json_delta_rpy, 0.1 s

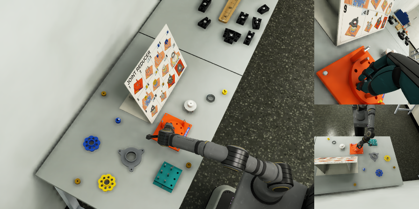R 583 -24 44, 0 0 -100, 18 -98 0, 2, tips 13 33 105, 18 47 105, 4 47 106. Base. Camera 342 688 1598, 20 -47 -86, -89 -46 4

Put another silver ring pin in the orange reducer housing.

{"arm": {"grip": 0.08, "thumb": {"thumb_x": -0.1, "thumb_y": -1.6, "thumb_z": 0.2}, "index": {"index_x": 0.1, "index_y": 1.2, "index_z": 0.1}, "middle": {"middle_x": 0.0, "middle_y": 1.2, "middle_z": 0.0}}}
